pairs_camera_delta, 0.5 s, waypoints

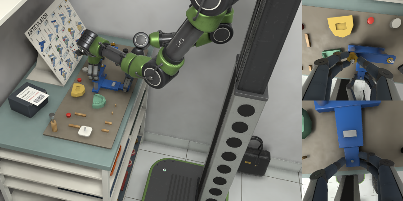R -118 -66 1611, -28 68 68, 20 -65 73, 28, tips 0 -23 145, 12 22 146, -12 22 145. L -249 -112 1537, -8 74 67, 20 -65 74, 16, tips 0 19 145, 12 -17 146, -12 -12 146. Base. Camera 1947, 8 -73 -68

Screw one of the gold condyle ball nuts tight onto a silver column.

R: position x=+0 y=+0 z=+0 grip=-15 thumb thumb_x=+0 thumb_y=+24 thumb_z=-10 index index_x=+0 index_y=-18 index_z=-6 middle middle_x=+0 middle_y=-20 middle_z=-7 | L: position x=+1 y=-1 z=+0 rotation rx=-2.3 ry=+26.2 rz=+24.2 grip=-16 thumb thumb_x=+0 thumb_y=-9 thumb_z=-3 index index_x=+0 index_y=+9 index_z=-3 middle middle_x=+0 middle_y=+5 middle_z=-1 | base forward=+0 left=+0 turn_left=+0.0
